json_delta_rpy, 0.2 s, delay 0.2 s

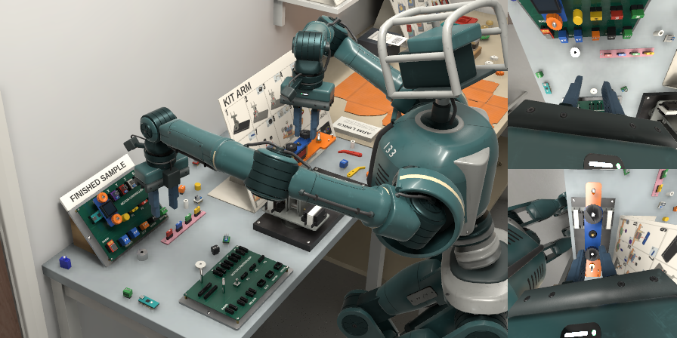R 316 -14 1048, 0 1 -100, 100 -8 0, 25. L 587 188 931, 1 -1 -100, -57 -82 0, 37. Base. Camera 60 1492 1935, 20 -81 -54, -97 -24 0

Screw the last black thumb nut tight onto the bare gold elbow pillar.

{"right": {"position": {"x": 0.5, "y": -0.3, "z": 0.0}, "rotation": {"roll": 0.1, "pitch": 0.2, "yaw": -24.1}, "grip": 0.13}}
